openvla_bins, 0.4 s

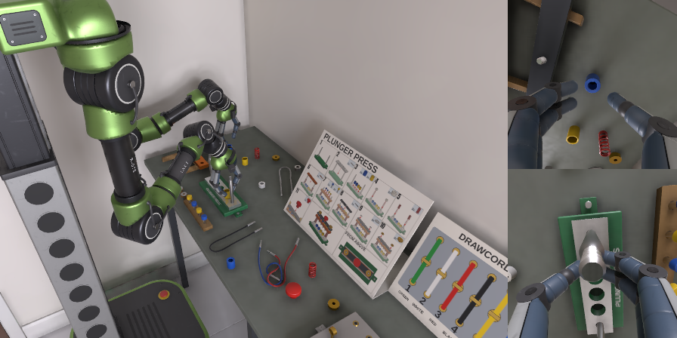R -90 70 1393, 7 88 46, -87 29 -41, 15, tips 0 -17 145, 12 16 146, -12 16 147. L -102 -127 1666, 3 83 56, 69 -43 59, 36, tips 0 27 146, 12 -26 147, -12 -26 147. Base. Camera 1679, -4 -82 -57

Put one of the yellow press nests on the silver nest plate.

129 132 129 148 121 137 1 128 131 127 128 126 128 128 126 128 128 128 128 128 128 128 73 128 128 128 128 128 128 128 128 128 128 128 128
